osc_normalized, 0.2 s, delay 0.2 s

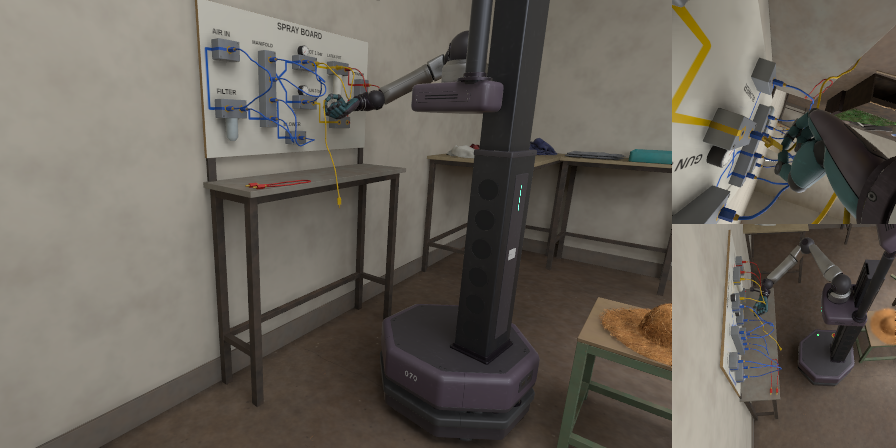R 575 139 1061, 29 85 44, -12 49 -87, 0, tips 17 36 107, 19 51 108, 7 45 64, -10 42 57, -22 42 51. Base. Camera -649 1198 996, 71 -66 -25, -68 -74 2

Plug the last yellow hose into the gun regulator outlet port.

[-0.150, 0.029, -0.042, 0.000, 0.000, 0.000, 1.00, 0.000, 0.000, 0.000, 0.000, 0.000, 0.000, 0.000, 0.000, 0.000, 0.000, 0.000, 0.000, 0.000, 0.000, 0.000, 0.000, 0.000, 0.000]
